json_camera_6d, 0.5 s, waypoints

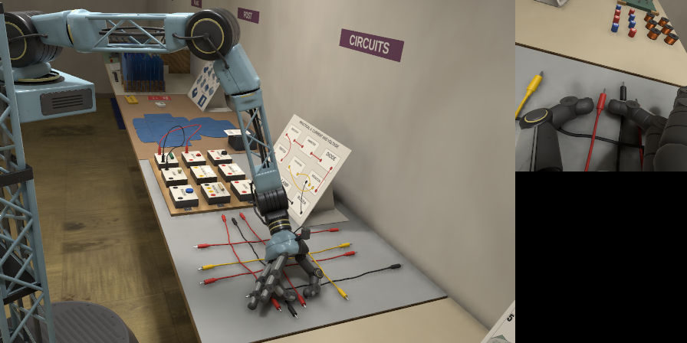R 110 319 1068, 26 87 -42, -85 0 -53, 22, tips 0 -24 157, 30 125 157, 0 21 160, -30 124 157. Base. Camera 712, 8 -92 -39
{"arm": {"position": [0.110, 0.319, 1.068], "rotation": [0.461, -0.493, -0.738, -0.849, -0.001, -0.529], "gripper": 0.022, "thumb": [0.000, -0.024, 0.157], "index": [0.030, 0.125, 0.157], "middle": [0.000, 0.021, 0.160], "ring": [-0.030, 0.124, 0.157]}, "base": [0.000, 0.000, 0.000]}

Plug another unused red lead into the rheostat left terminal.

{"arm": {"position": [0.106, 0.324, 1.068], "rotation": [0.467, -0.494, -0.733, -0.849, -0.021, -0.528], "gripper": 0.013, "thumb": [0.000, -0.020, 0.158], "index": [0.030, 0.125, 0.157], "middle": [0.000, 0.016, 0.160], "ring": [-0.030, 0.124, 0.156]}, "base": [0.000, 0.000, 0.000]}
